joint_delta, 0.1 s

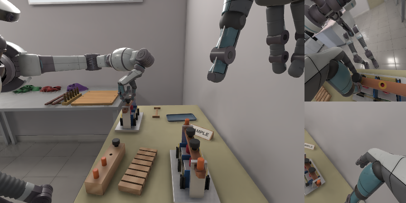R joints 23 110 19 91 105 -64 8, 680 -613 429, 0 0 -100, 100 0 0, 119, tips 21 -14 152, 30 130 154, 6 130 155. L joints 116 35 -83 92 123 -106 -105, 643 105 175, 0 -1 -100, 98 20 0, 19, tips 22 -31 153, 23 -84 155, 9 -56 79. Torso joints 404. Base. Camera 446 -784 461, 35 88 -32, 93 -37 -2

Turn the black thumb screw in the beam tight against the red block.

R501499499501499500501500t500500500i500500500m500500500 L493558506536510641697505t500504500i500496500m500500502 T501 B500500500
